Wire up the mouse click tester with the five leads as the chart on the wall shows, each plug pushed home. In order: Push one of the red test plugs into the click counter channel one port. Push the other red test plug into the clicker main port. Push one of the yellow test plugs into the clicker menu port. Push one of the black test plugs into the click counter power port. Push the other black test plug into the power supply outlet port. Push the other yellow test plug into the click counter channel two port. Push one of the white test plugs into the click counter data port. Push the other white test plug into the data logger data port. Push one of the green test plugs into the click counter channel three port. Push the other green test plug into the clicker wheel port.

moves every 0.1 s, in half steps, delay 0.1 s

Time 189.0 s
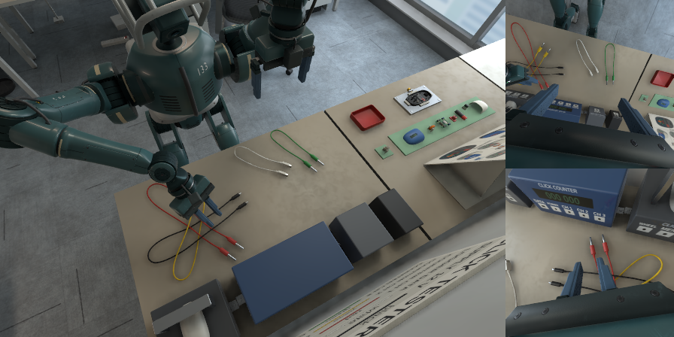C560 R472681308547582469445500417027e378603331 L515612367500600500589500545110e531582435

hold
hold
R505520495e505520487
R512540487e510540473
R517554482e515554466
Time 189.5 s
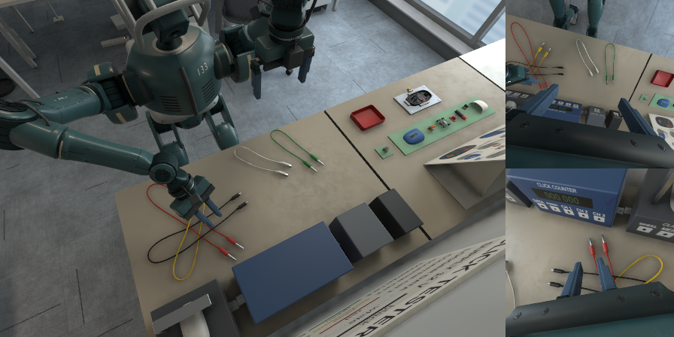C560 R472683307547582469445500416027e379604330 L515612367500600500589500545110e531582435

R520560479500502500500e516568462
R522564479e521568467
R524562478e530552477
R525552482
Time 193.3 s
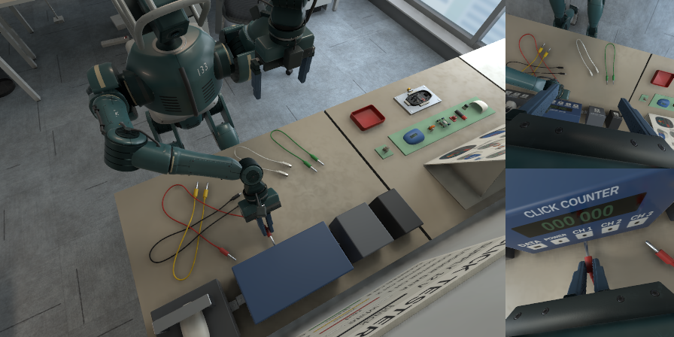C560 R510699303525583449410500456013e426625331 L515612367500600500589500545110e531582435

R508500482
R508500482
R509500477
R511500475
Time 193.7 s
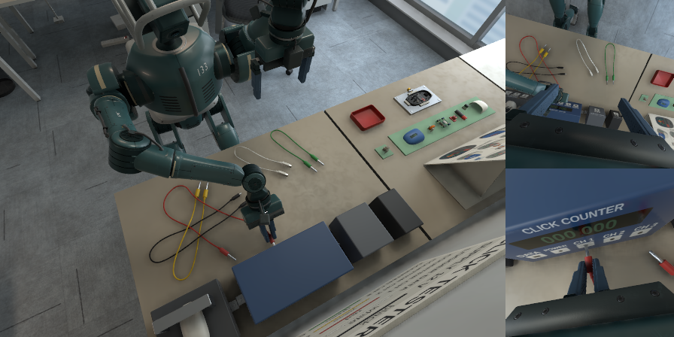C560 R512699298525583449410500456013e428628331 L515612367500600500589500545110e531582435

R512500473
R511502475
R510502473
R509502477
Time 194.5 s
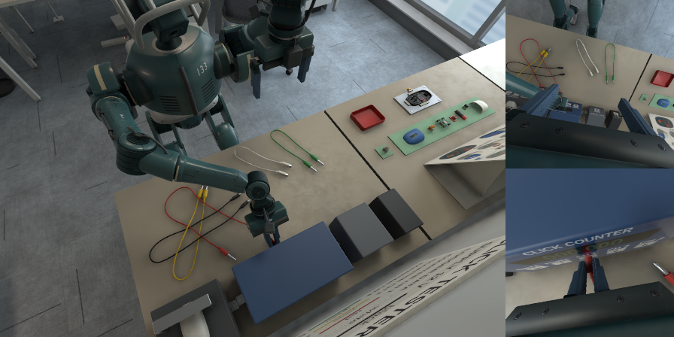C560 R515699294524583450410500456013e430631331 L515612367500600500589500545110e531582435

R498502500
R497502503e496490501
Re500492502
hold
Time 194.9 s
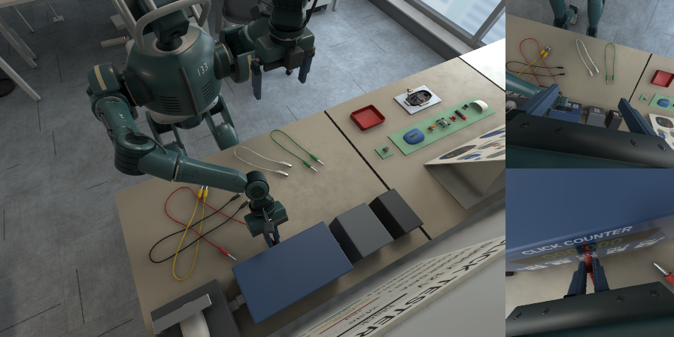C560 R515699294526582449411500455013e430630331 L515613367500600500589500545110e531582435

hold
R498500502500502502514
hold
R498500502502500500500
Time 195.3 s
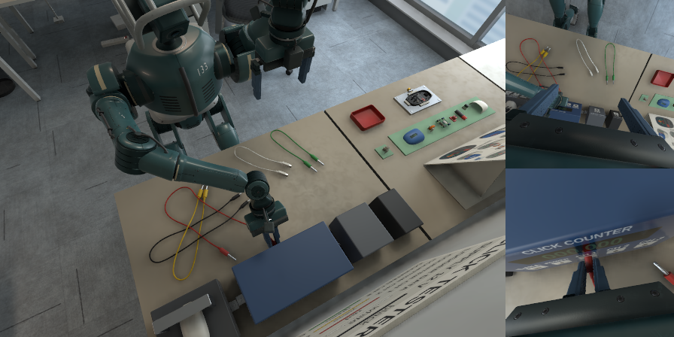C560 R515699294525582449410500456019e430630331 L515613367500600500589500545110e531582435

R498500500
R498496500500500500500
R491478514
R479456527500498500500
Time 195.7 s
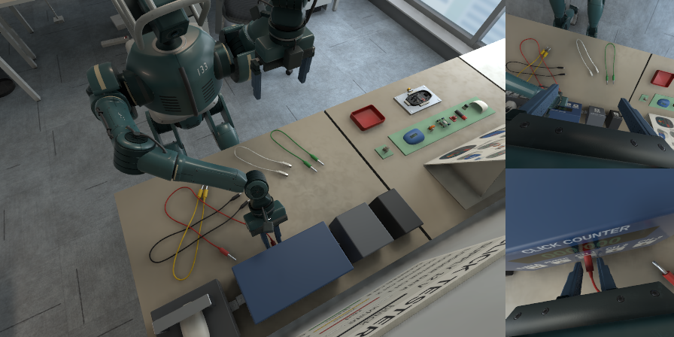C560 R514698295525583450410500456027e429629331 L515613367500600500589500545110e531582435

R455442530500488500500
R432440527500476500500
R412450519500470500500
R400466510500468500500
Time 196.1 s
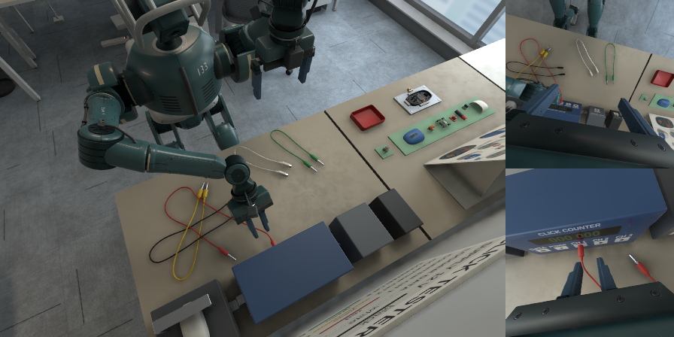C560 R500685301533582454418500443027e410616327 L515613367500600500589500545110e531582435

R396482500500468502500e369480484
R392494495500468502500e371492492
R396506492500470500500
R403518489500472500500
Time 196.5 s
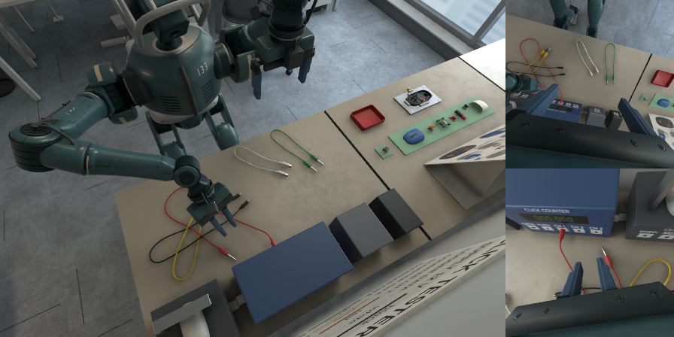C560 R479683301542582461432500427027e388613324 L515612367500600500589500545110e531582435

R428532489500476502500
R454536494500484502500
R479524496500492500500
R494508499
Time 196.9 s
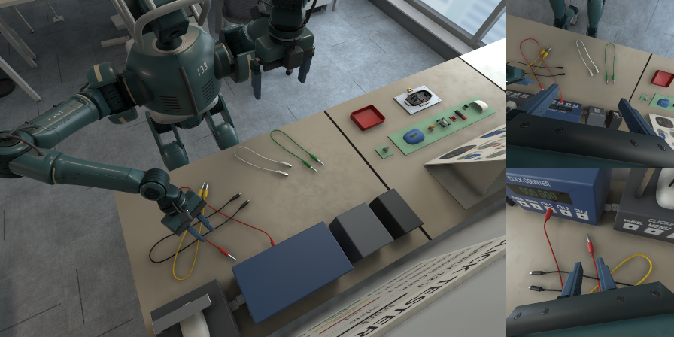C560 R465689299547582468444500417027e369619324 L515613367500600500589500545110e531582435

hold
hold
R512518491500500502500
R525536482
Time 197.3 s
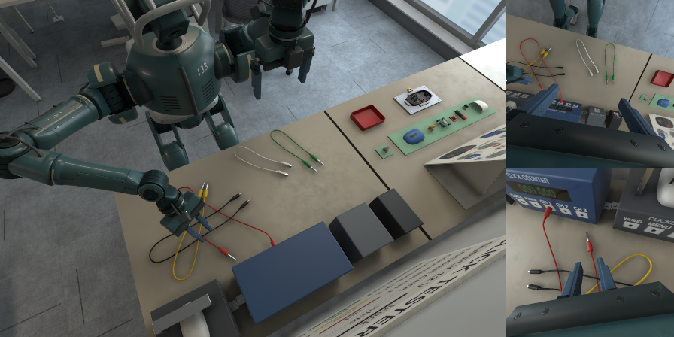C560 R465689299547582468444500417027e368620324 L515612367500600500589500545110e531582435

R534548476e546514486
R535552474
R532552477500500500500
R527546482
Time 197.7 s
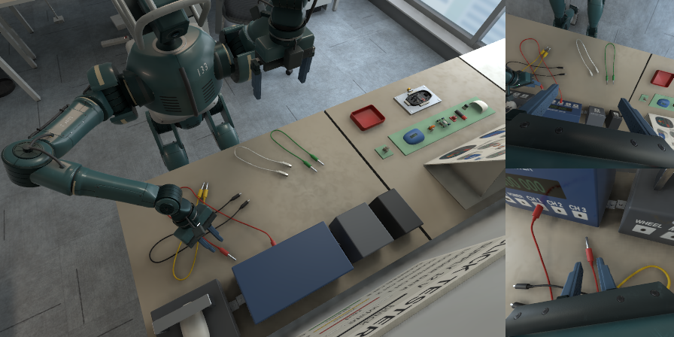C560 R474702293547583469445500417027e379626320 L515613367500600500589500545110e531582435

R520534487500500500500
R514524491
R507512494
hold
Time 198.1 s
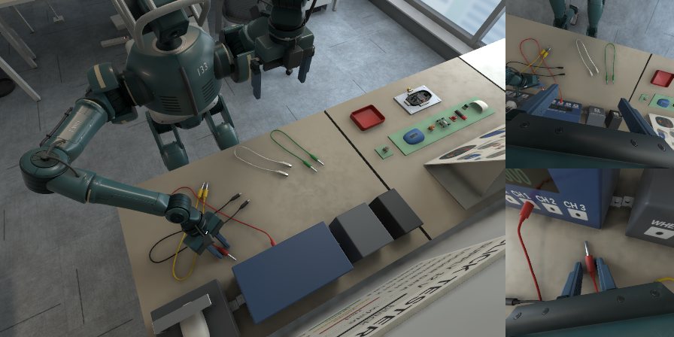C560 R477706291547583469445500417027e383629319 L515612367500600500589500545110e531582435

hold
R502508498500500500473
hold
hold
hold
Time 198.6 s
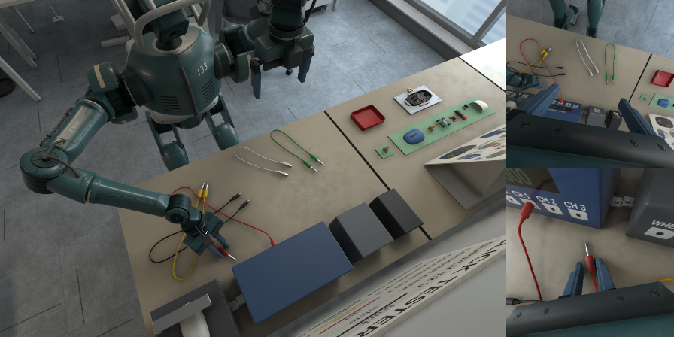C560 R477706291547583469445500417015e383629319 L515612367500600500589500545110e531582435

hold
hold
R493488495500502502500
R482454492500504502500
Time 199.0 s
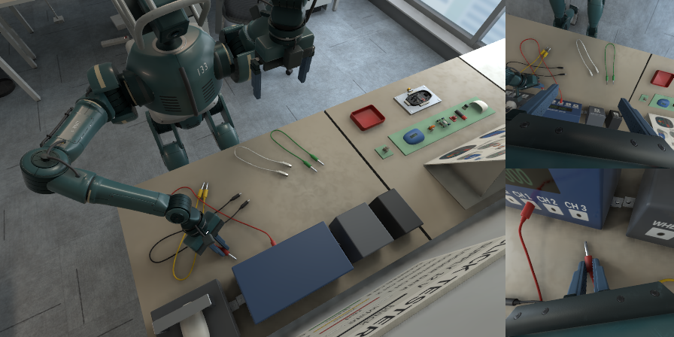C560 R477706291547583469445500417013e383628319 L515612367500600500589500545110e531582435

R460428484500510500500e456460516
R425426474500522500500e433462521
R398446463500530500500e417476524
R384468458500534500500e407504525
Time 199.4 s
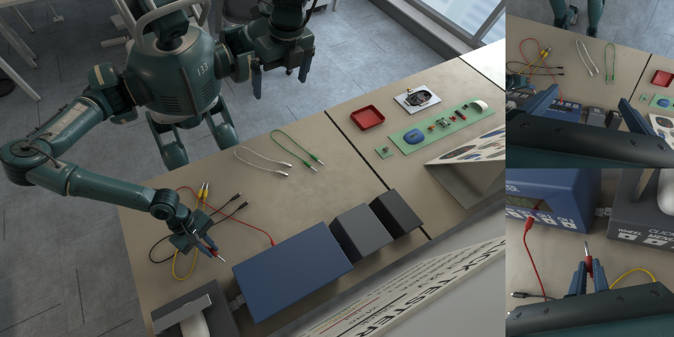C560 R464692286542583463435500424013e369621323 L515612367500600500589500545110e531582435

R381494453500538500500e414526521
R386518447500542500500
R415536447500538502500e461536507
R459546452500528502500e500538490
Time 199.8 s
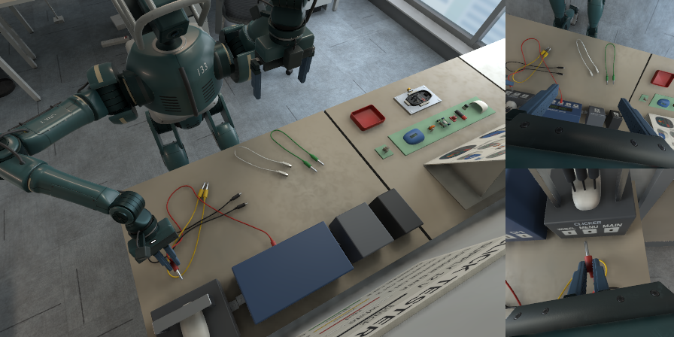C560 R442692277532583454418500443013e356626326 L515612367500600500589500545110e531582435

R490540463500518500500e517522486
R500518484
hold
hold
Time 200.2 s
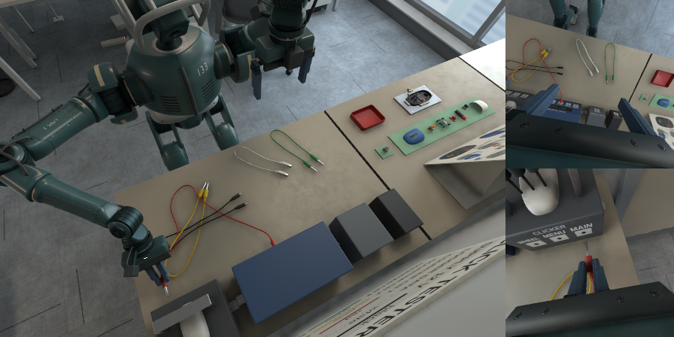C560 R437699269525583450410500456013e356631325 L515613367500600500589500545110e531582435

R500500500
R503502493
R508502482
R511500477
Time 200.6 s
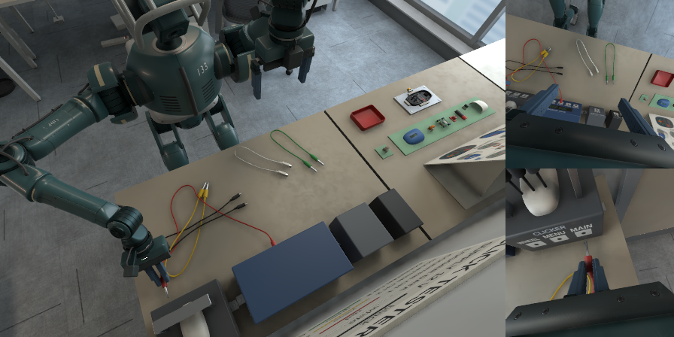C560 R437699268525583450410500456013e358631324 L515612367500600500589500545110e531582435

R510500481
R509500484
R510500479
R511500475
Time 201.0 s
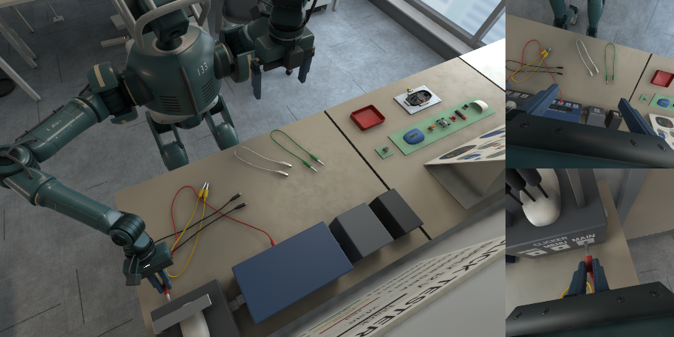C560 R439699264525583450410500455013e360631323 L515612367500600500589500545110e531582435

R511500475
R513500475
R511500477
R511500477
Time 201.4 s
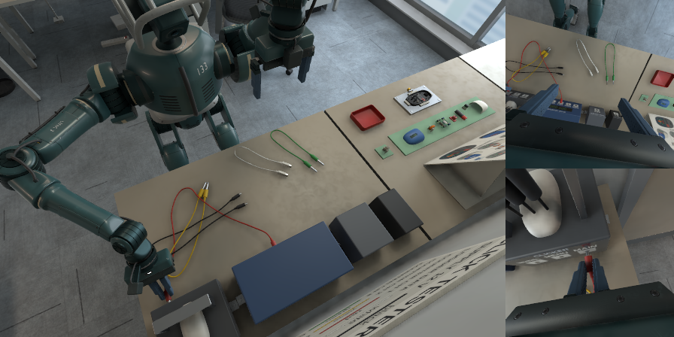C560 R441699260524584451410500456013e364632322 L515612367500600500589500545110e531582435

R508500482
hold
hold
R503500493
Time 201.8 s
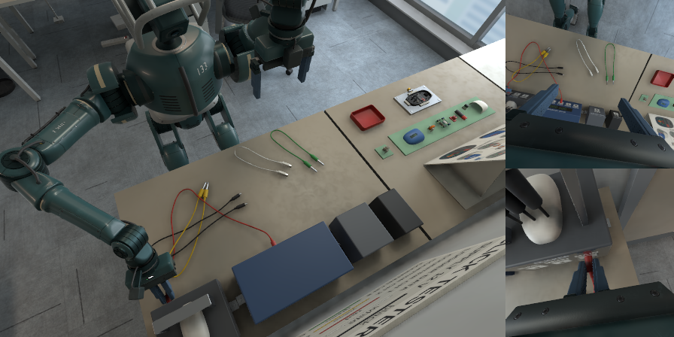C560 R442699258524584451410500456013e366632321 L515612367500600500589500545110e531582435

R500500500
R498500502
R499500504
hold
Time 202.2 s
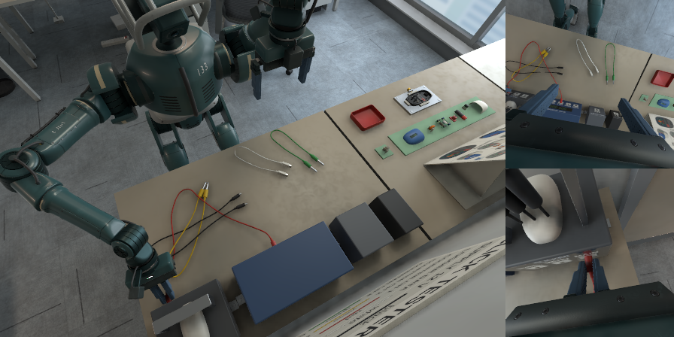C560 R442699258525583450410500455013e365632321 L515613367500600500589500545110e531582435

hold
R498500502500500500514
hold
hold
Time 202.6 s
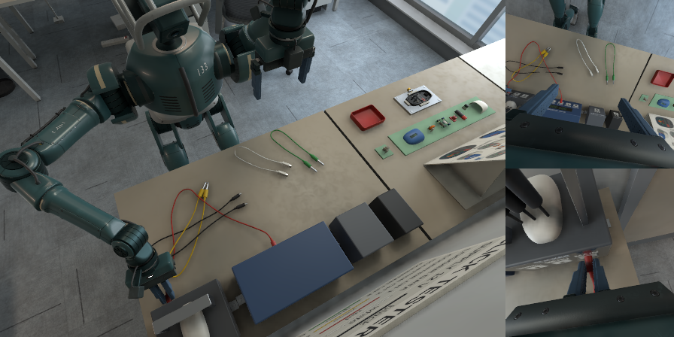C560 R442699258525583450410500456018e365632321 L515613367500600500589500545110e531582435

hold
R496486511500498500500
R490462529500496500500e474478514
R491450541500480500500e460478521
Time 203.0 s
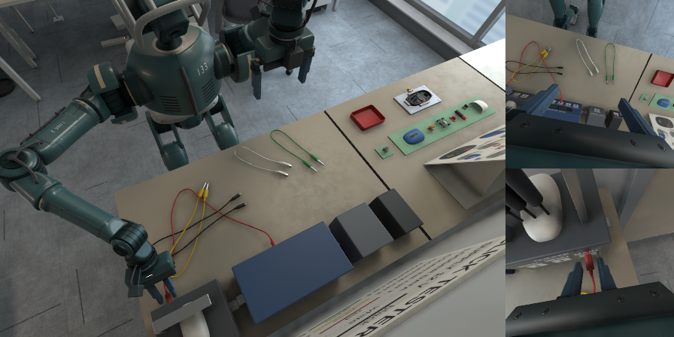C560 R441698260525583450411500455027e363632322 L515613367500600500589500545110e531582435

R495456544500456500500e448492524
R500466545500440500500
R504474544500434500500
R506480544500432500500
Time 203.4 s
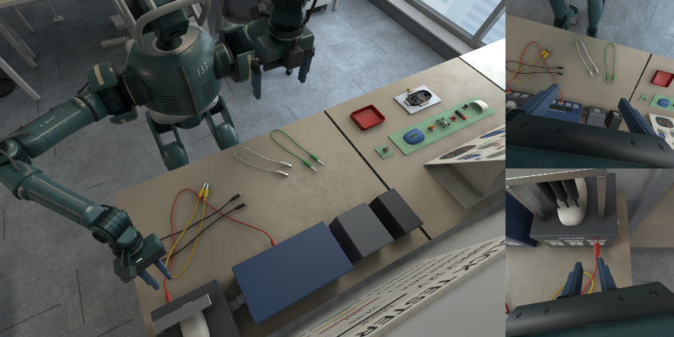C560 R440688269538583459427500431027e353630326 L515612367500600500589500545110e531582435

R506482544500432500500
R506484546500432502500
R508488547500432502500
R508492547500432500500
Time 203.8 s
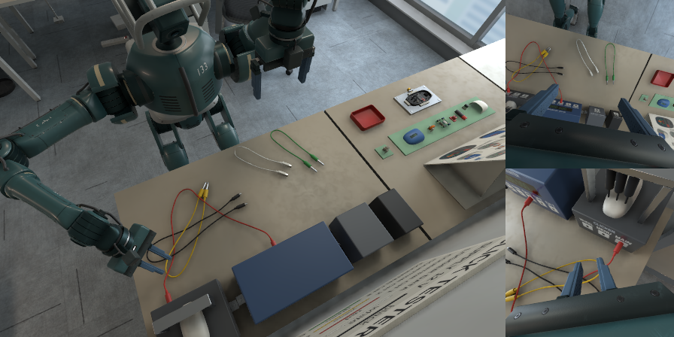C560 R441684279553583483470500404027e348633328 L515613367500600500589500545110e531582435

R508494547500432500500
R510496547500432500500e524502487
R511498549500434500500
R509498549500434500500
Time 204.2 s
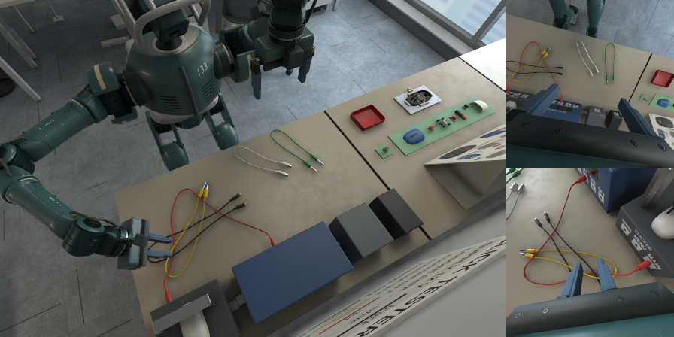C560 R443683291554583516528500404027e353636325 L515613367500600500589500545110e531582435

R508502547500434500500
R510506547500432500500
R510510547500432500500
R508514543498434500500
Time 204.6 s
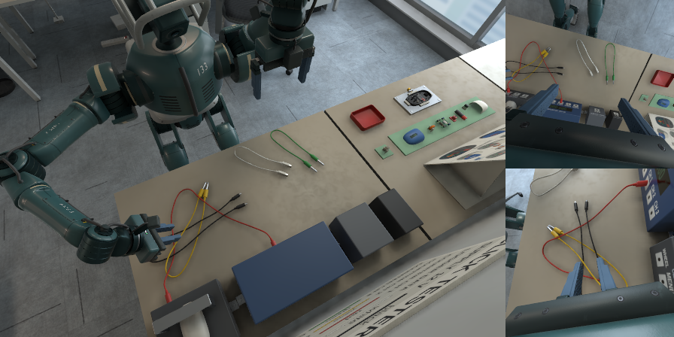C560 R445683302539582541572500430027e362638321 L515613367500600500589500545110e531582435

R507518539498436500500e554500484
R507522531500442500500
R504524520500454502500
R500518510500470502500
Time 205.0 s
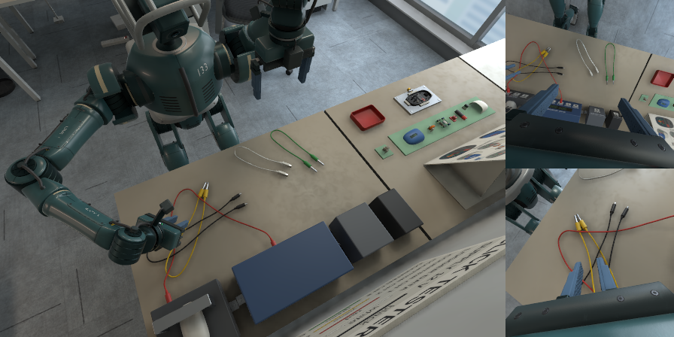C560 R447687310517583554595500470027e373639318 L515613367500600500589500545110e531582435

R498508502500488500500
hold
hold
hold
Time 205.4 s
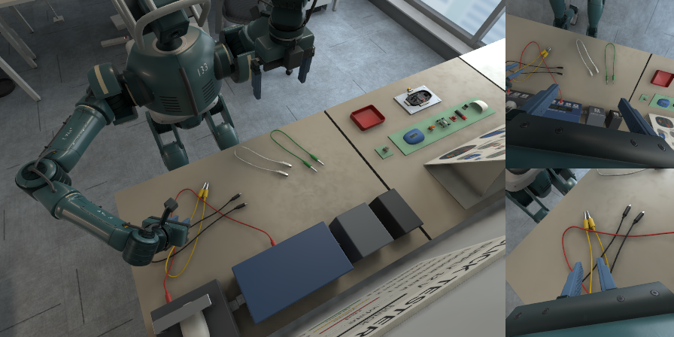C560 R446689310512583555598500479027e375639318 L515612367500600500589500545110e531582435

R504516518
R507532533
R511544543500502500500
R512550544
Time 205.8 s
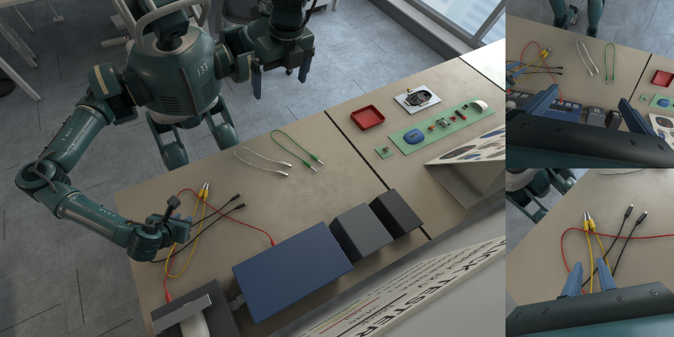C560 R447692314512583555598500478027e374641318 L515613367500600500589500545110e531582435

R509550539500502500500
R507546531e496510501
R507534523e498506500
R506522517
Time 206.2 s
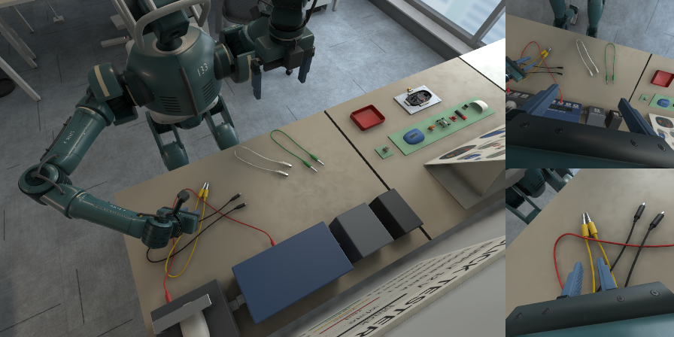C560 R449703323513583555597500477027e372644318 L515613367500600500589500545110e531583435

R502512510
hold
R500502500
hold
R500502500500500500496
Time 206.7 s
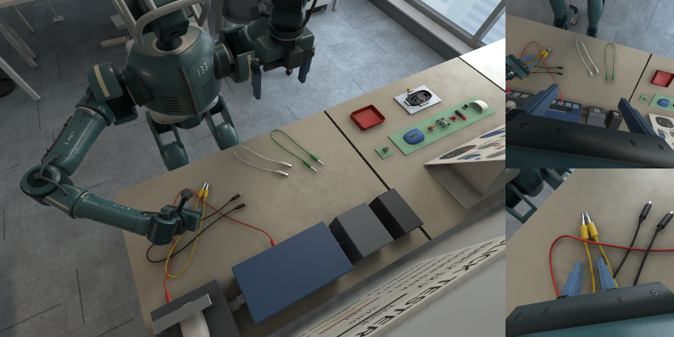C560 R450706325513583555597500477027e373645318 L515613367500600500589500545110e531582435

hold
R502502500500500498496
hold
R502502500500500500496
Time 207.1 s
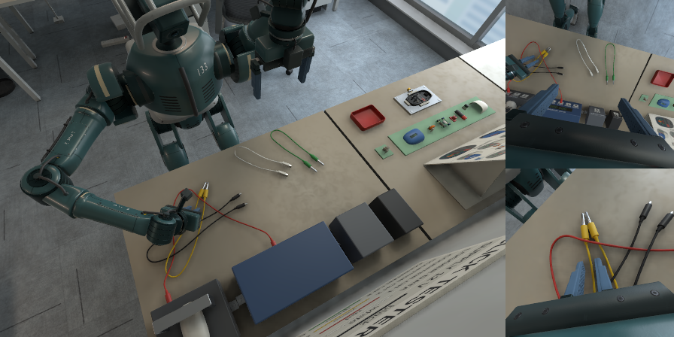C560 R450706325513583555597500477019e372646318 L515612367500600500589500545110e531582435

hold
R502502500500500498496
hold
R500502500500502500497
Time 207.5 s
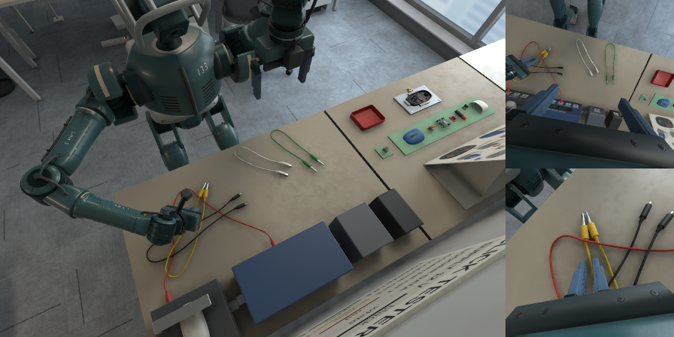C560 R450706325513583555597500477012e373646318 L515613367500600500589500545110e531582435

hold
R502502500500500500497
hold
R502500498
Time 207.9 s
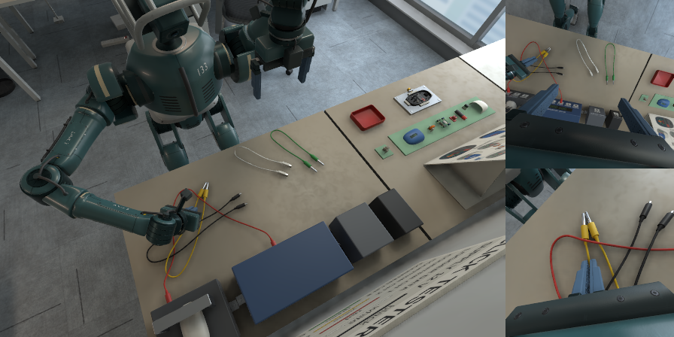C560 R450706325513583555597500477003e372646318 L515612367500600500589500545110e531582435

R497498486
R490494474500504498497
R484488463500508500500
R480488455500510500500
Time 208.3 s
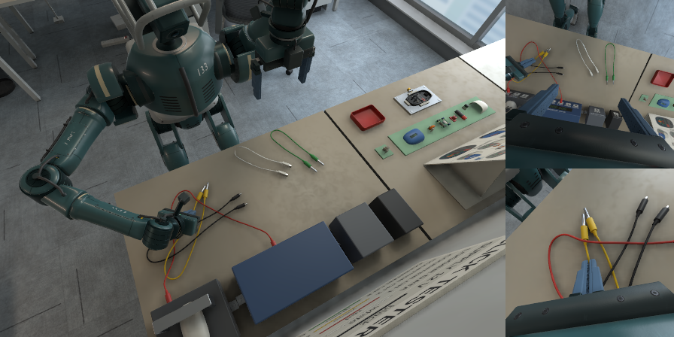C560 R448705321514582555597500475002e372646318 L515613367500600500589500545110e531582435

R481490451500510500500
R481492453500510500500
R485494460500506500506
R487496470500504500500
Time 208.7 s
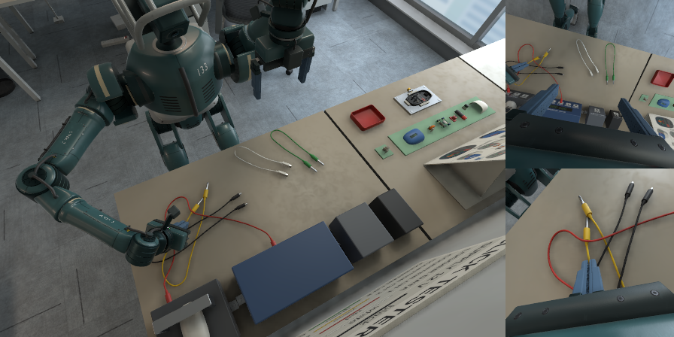C560 R444703310518582554595500468003e370645318 L515613367500600500589500545110e531582435

R495498485
hold
R500500500
hold
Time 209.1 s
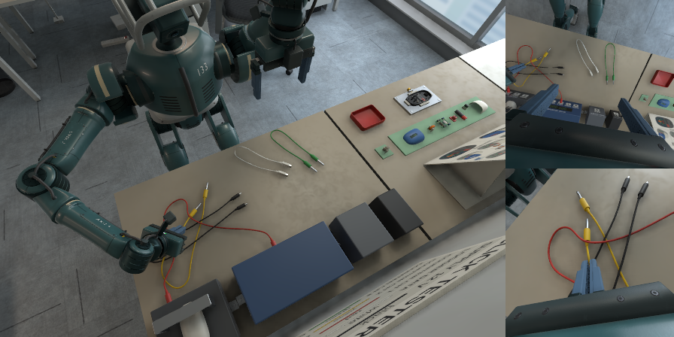C560 R443703308519582553594500467003e370645318 L515613367500600500589500545110e531582435

hold
hold
R500500500500500500524
hold
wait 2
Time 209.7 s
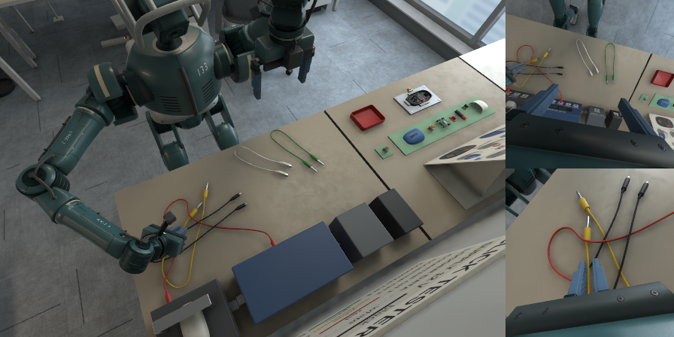C560 R443703307519582553594500467021e370645318 L515613367500600500589500545110e531582435

hold
hold
R501486506500504500500
R505464513500512500500
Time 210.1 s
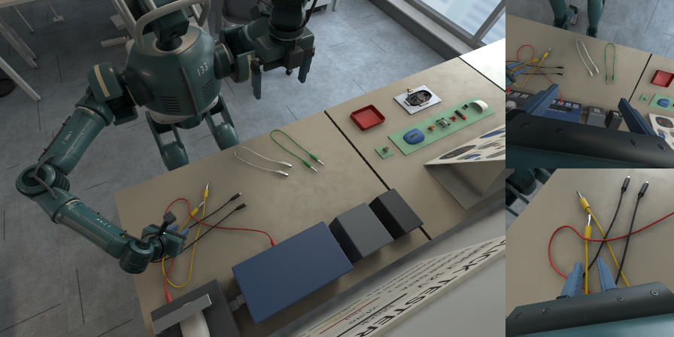C560 R443703308519582553594500466027e370645318 L515613367500600500589500545110e531582435

R511454522500516500500
R513460532500514500500e483476506
R512476528500510500500
R505490513
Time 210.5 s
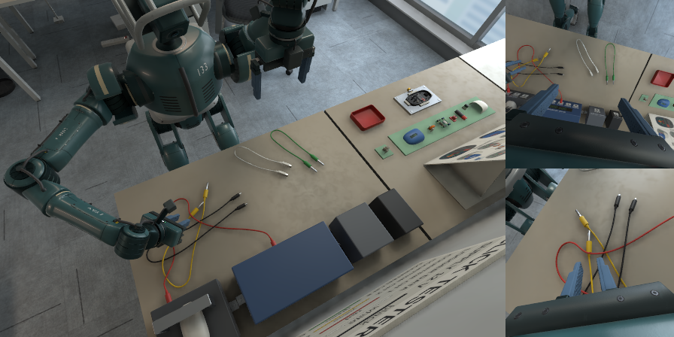C560 R445694313524583551590500457027e366641320 L515613367500600500589500545110e531582435

hold
hold
hold
R510508516500506500492
R520518535500512500500
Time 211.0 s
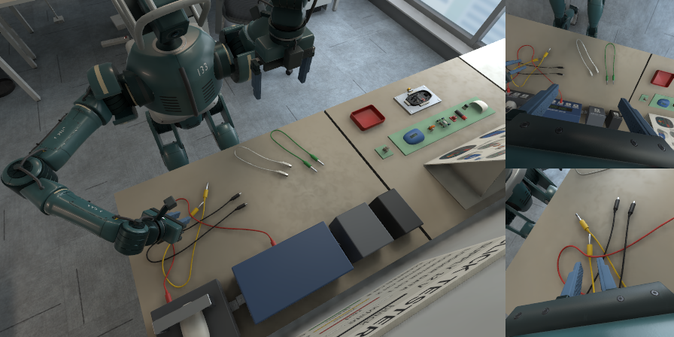C560 R446693314525583551590500456027e365640320 L515613367500600500589500545110e531582435

R524528542500518500500
R523534538500522500500
R519538531500518500500
R515540521500510500500
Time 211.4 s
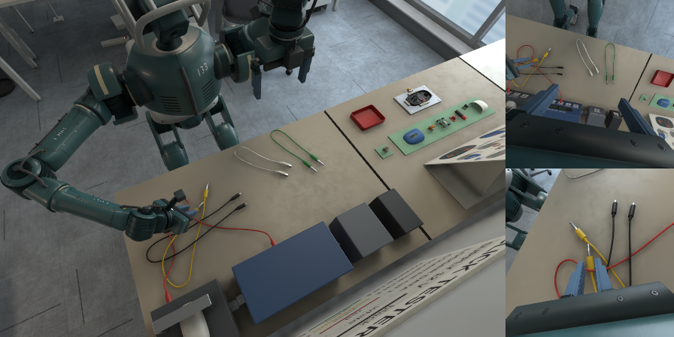C560 R450699322531583547583500445019e363642321 L515613367500600500589500545110e531582435

R509534514
R506526507
R503514503
hold
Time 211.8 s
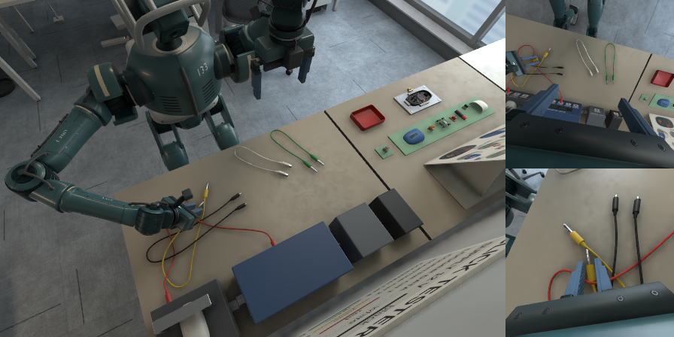C560 R453706326533583546581500441019e363645320 L515613367500600500589500545110e531582435

hold
R500504500500500500508
hold
hold
R497504503500500500500
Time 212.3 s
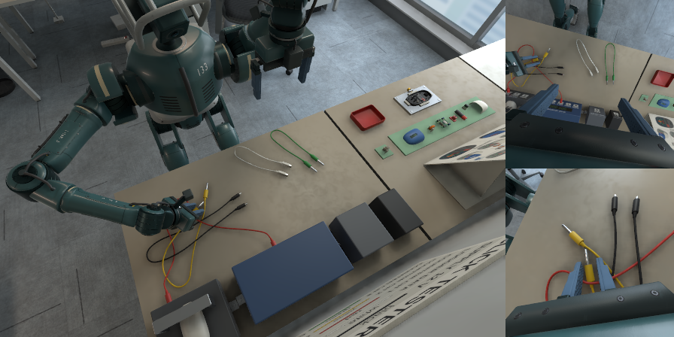C560 R453706326534583545580500441027e363645320 L515613367500600500589500545110e531582435

hold
R493506497
R490506492
R484508485
